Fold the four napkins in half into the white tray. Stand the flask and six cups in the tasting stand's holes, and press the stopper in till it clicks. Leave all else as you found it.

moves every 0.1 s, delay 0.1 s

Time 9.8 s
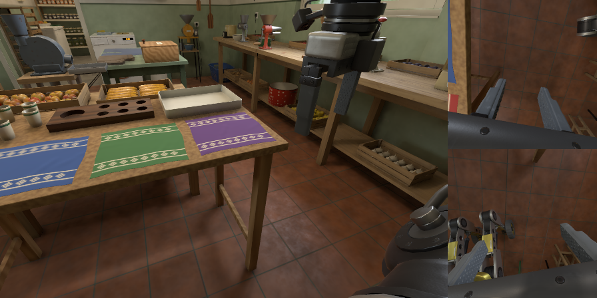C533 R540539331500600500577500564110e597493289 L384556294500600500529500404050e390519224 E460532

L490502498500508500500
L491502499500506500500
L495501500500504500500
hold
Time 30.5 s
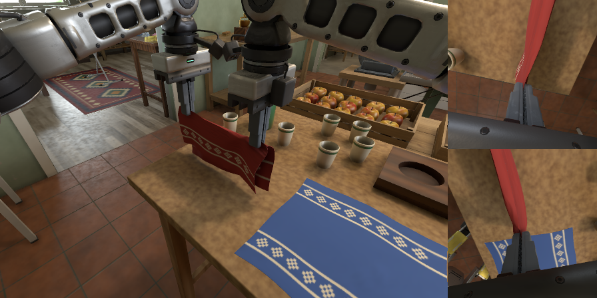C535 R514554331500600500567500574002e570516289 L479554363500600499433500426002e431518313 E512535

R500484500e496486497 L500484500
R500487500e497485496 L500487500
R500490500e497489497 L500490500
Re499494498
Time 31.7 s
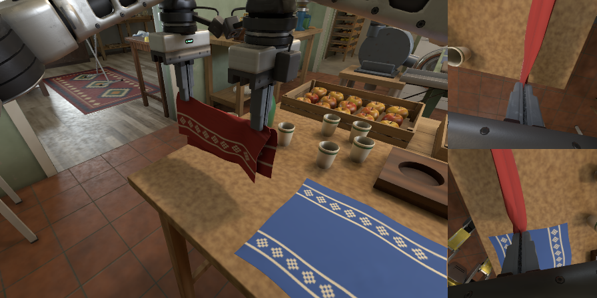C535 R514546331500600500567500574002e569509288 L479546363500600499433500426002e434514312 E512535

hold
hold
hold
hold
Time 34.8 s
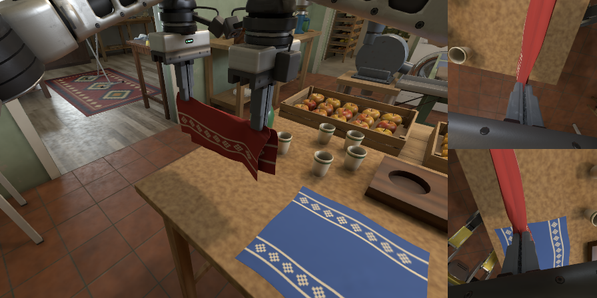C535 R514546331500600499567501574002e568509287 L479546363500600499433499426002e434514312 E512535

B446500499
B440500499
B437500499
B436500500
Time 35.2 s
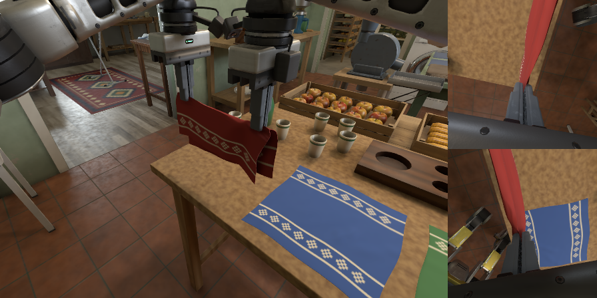C535 R514546331500600500567500574002e568509288 L479546363500600499433500426002e433514312 E512535

B437500500
B439500500
B444500499
B452500499
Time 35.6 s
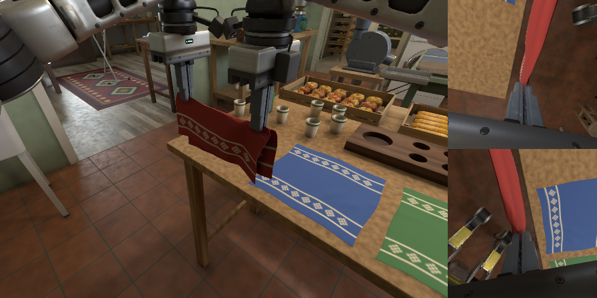C535 R514546331500600500567500574002e569509288 L479546363500600500433500426002e434514312 E512535

B462500500
B472500500
B484500500
B494500499
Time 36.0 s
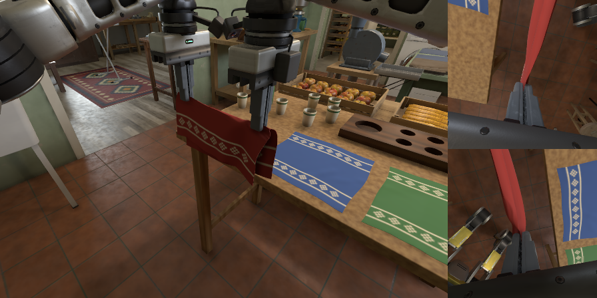C535 R514546331500600500567500574002e569509288 L479546363500600500433500426002e434514312 E512535

B500500493
B501500484
B501500474
L501500500 B500500465
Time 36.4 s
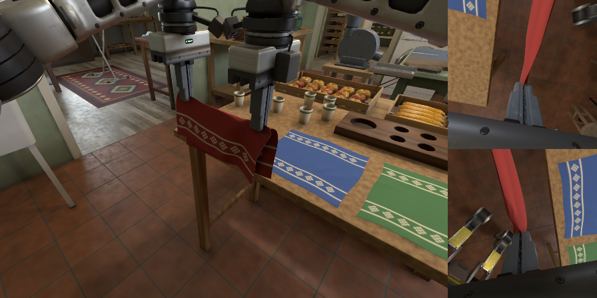C535 R514546331500600500567500574002e569509288 L479546363500600499433500426002e434514312 E512535

R501500500 B499500456
L501500500 B499500447
B500500440
R501500500500501500500 L501500500 B500500434
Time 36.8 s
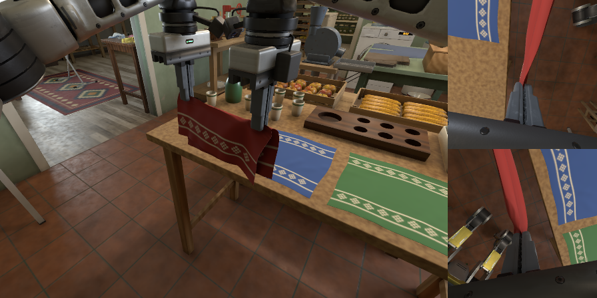C535 R514546331500600500567500574002e569509288 L479546363500600499433500426002e434514312 E512535

B500500429
L501499500 B500500425
B500500422
B500500421
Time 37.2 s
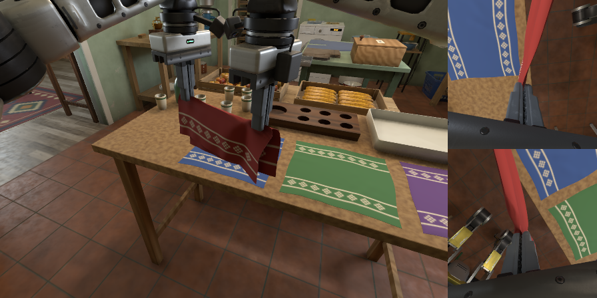C535 R514546331500600500568500574002e569509288 L479546363500600499433499426002e434514312 E512535

L500500500501501500500 B500500421
L500500500 B500500422
B500500423
B500500427
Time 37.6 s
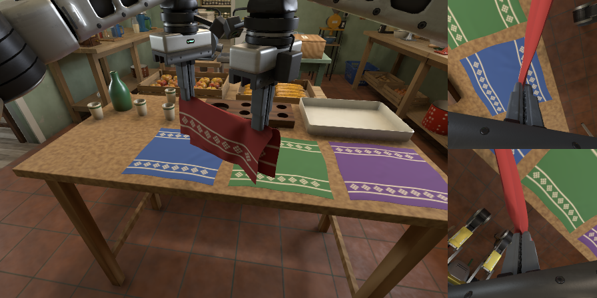C535 R514546331500600500568500574002e569509288 L479546364500600500433500426002e434514312 E512535

B500500432
B500500438
B500500445
L499500500 B500500453
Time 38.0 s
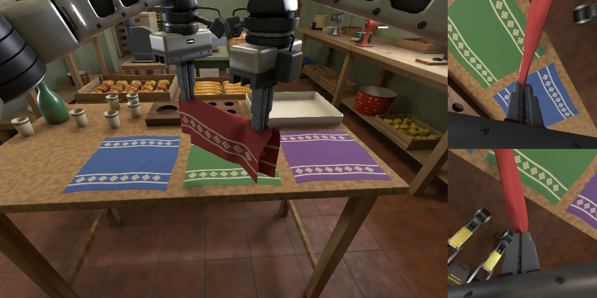C535 R514546331500600500568500574002e569509288 L479546364500600500433500426002e434514312 E512535

R499500500 B500500461
B500500471
L499500500 B500500480
R499500500 B500500490
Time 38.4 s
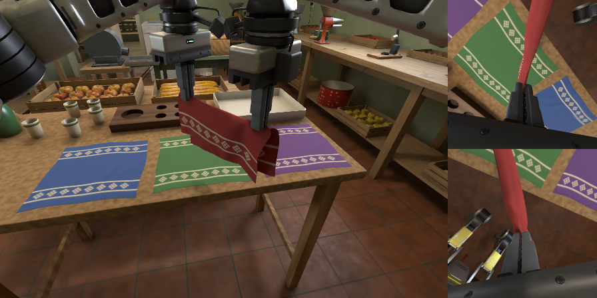C535 R514546331500600500568500574002e569509288 L479546364500600500433500426002e434514312 E512535

L498500500500499500500 B503500499
B511500505
B521500509
L501501501 B532500513
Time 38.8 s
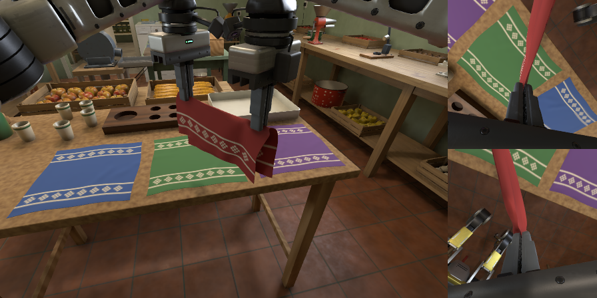C535 R514546331500600500568500574002e569509288 L479546364500600500433500426002e433514312 E512535

B542501517
B551501521
R499500501499499500500 B557501523
B562501525
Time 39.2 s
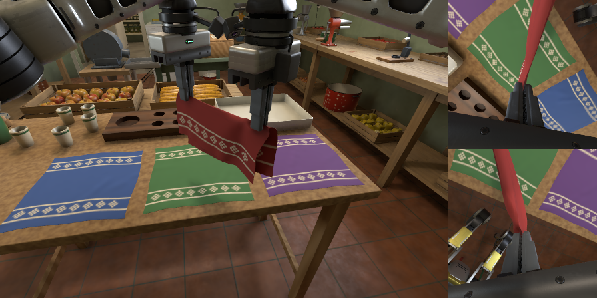C535 R514546331500600500568500574002e569509288 L479546363500600500433500426002e433514312 E512535

R500500500500500500500 L499500500 B565502527
R500501501 B566502528
B565502527
B563501526
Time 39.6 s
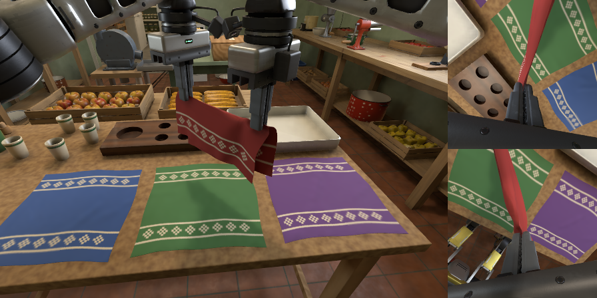C535 R514546331500600499567500574002e568509288 L479546363500600500433500426002e433514312 E512535

B559501524
B553501522
B546501519
B537501516
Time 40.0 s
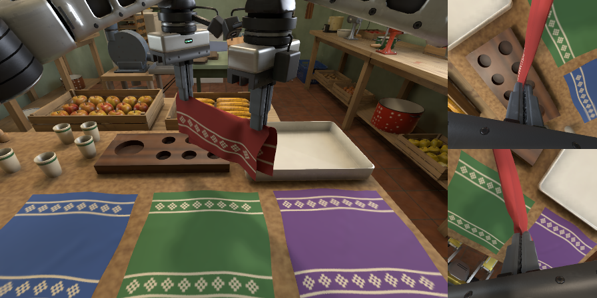C535 R514546331500600499567501574002e568509288 L479546363500600500433500426002e433514312 E512535

L501500500 B528500512
B517500507
B507500502
hold
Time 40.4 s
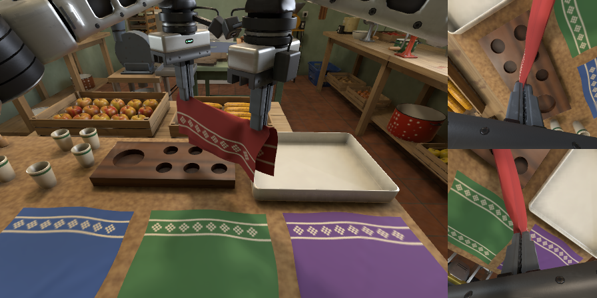C536 R514546331500600499567501574002e568509287 L479547363500600500433500426002e433514312 E512535

hold
hold
L500500500
hold
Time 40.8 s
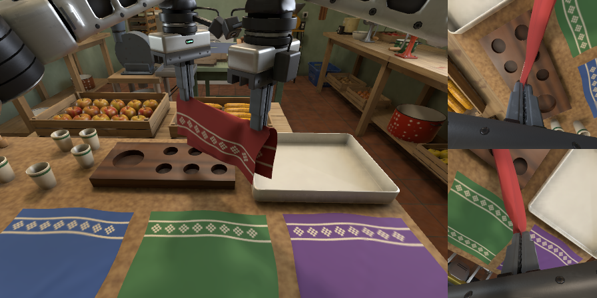C535 R514546331500600499567500574002e568509288 L479546364500600500433500426002e433514312 E512535

hold
hold
hold
hold
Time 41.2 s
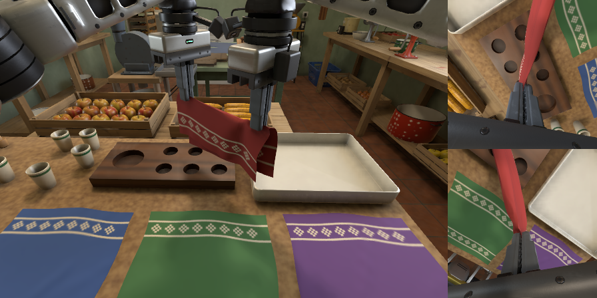C535 R514546331500600499567500574002e568509288 L479546363500600500433500426002e433514312 E512535

E497500
E479500
E450500
E424500
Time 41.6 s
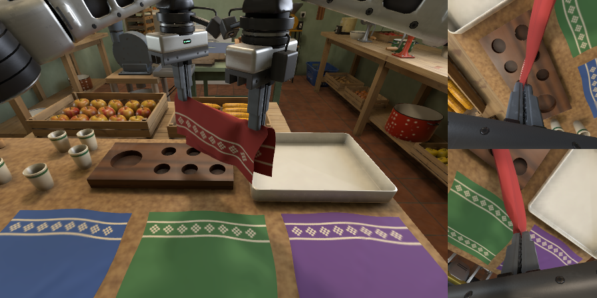C535 R512546332500600499566500575002e567509289 L476546363500600500435500424002e432514311 E511535

E415500
E428500
hold
hold
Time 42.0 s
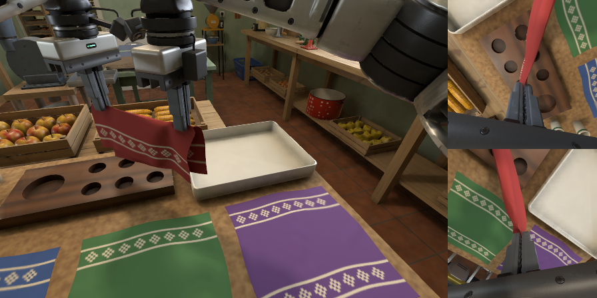C535 R478546330500600499538500592002e544509307 L434546348500600500462500407002e409514284 E492535

hold
hold
hold
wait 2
R503500504502499500500 L502500502501499500500
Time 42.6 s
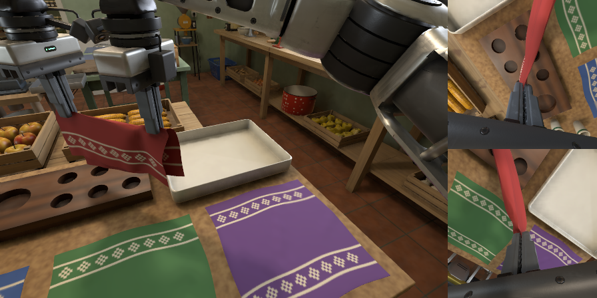C535 R471546328500600499531500595002e538509310 L426546343500600500469500405002e405514278 E488535

R506500509503498500500 L505500505502498499500
R509500513504496499500 L507500507504497499500
R511501516505495498500 L508500508505496498500
R512501518506495498500 L510501509506495498500
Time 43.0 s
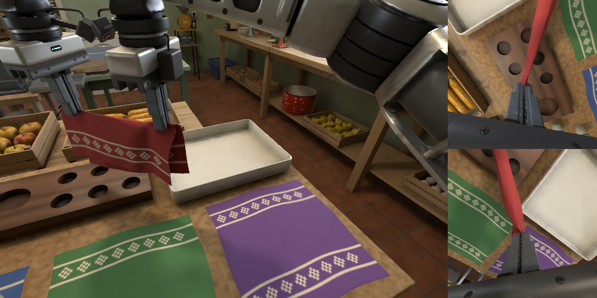C535 R473546332501600504527496596002e540509311 L428546346501600504472504404002e405514278 E488535

R514501521507494499500 L512501511507494498500
R516500524508493499500 L514501513507493498500
R517500526508492498500 L515500514508492498500
R518501528509492498500 L516501514509492499500
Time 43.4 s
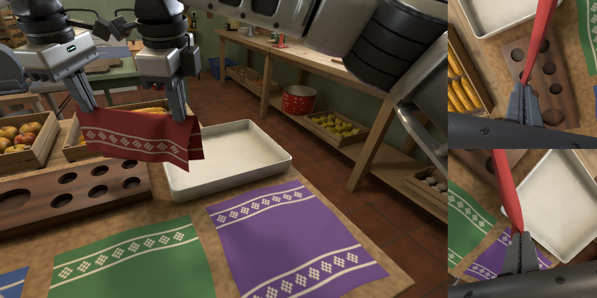C535 R480547342502599515518485597002e544509312 L433547351503599515482515403002e406515279 E488535

R518501529509492499500 L516501515509491499500
R519501529509491499500 L517500515509491499500
R518500529509491499500e518499500 L517500515510492500500
R518500529510492500500 L517500515510492500500
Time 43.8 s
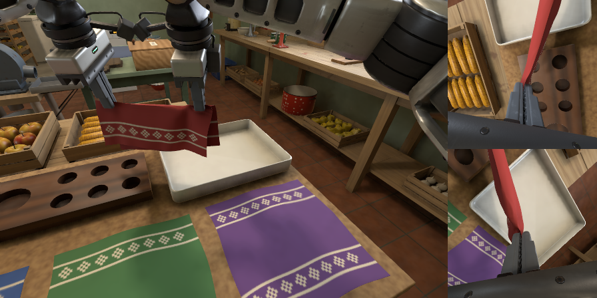C535 R488547355501596528504472596002e551510312 L441547357501596528495528404002e408515280 E488535

R518500529510492500500 L518501515509491500500
R517501529509491500500 L518501515509491500500e510497504
R517501529509491501500 L518501515509492500500
R517500528510492501500 L518500514510492501500
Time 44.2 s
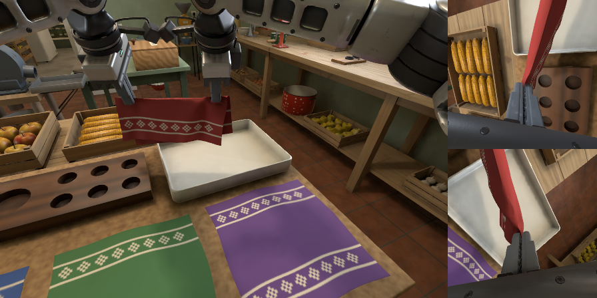C535 R495547368496591542492458591002e559511313 L448547364496591542508542409002e411515282 E488535

R517500528510492501500 L519501514509492501500
R516501529509492501500 L518501515509491502500
R516501529509492502500 L518501516509491502500
R515502529509492502500 L518501516509492502500
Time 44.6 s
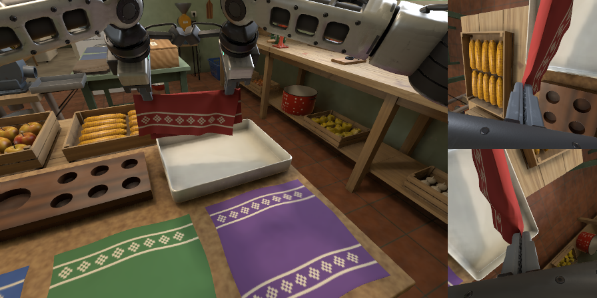C535 R503547380489584553482446582002e567515313 L457547370488584553518554418002e418514285 E488535

R513504528508492502500e512507499 L517504515509493502500
R511507527508493502500 L514507516508493502500
R510510526507494503500 L511510517506494502500
R507512524505495502500 L509511517505495502500
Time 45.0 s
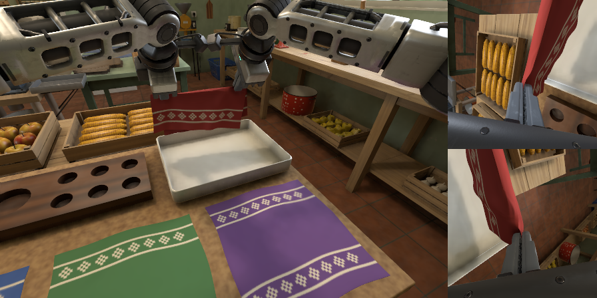C535 R508550393480577561475436573002e573519312 L463550377480577561525564427002e427516288 E488535

R505512522504496502500 L507513515505496502500
R502511518504497501500 L505512513504497501500
R502511515503498501500 L503511511503498501500
R501509512503498501500 L502509509502498501500
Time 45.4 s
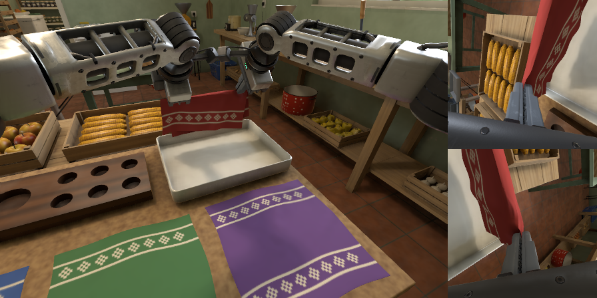C535 R510555402474572564473431567002e573524313 L466555384475572564527569433002e436519291 E488535

R501507510 L502507507502498501500
R501504505 L502504504
hold
hold
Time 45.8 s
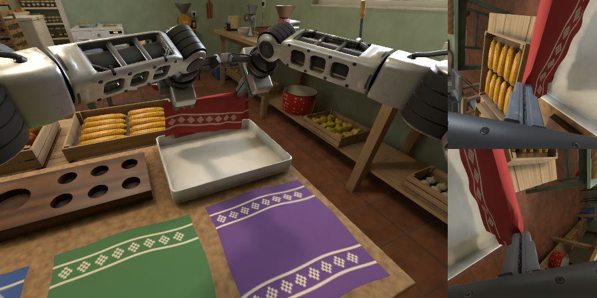C535 R510558405473571565472429565002e571527314 L467558386472571565528571435002e440522292 E488535

hold
hold
hold
hold
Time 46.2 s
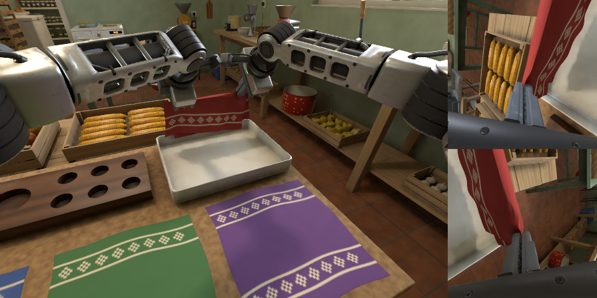C535 R511558405473571565472429565002e571527314 L467558386472571565527571435002e440522292 E488535

hold
hold
hold
hold
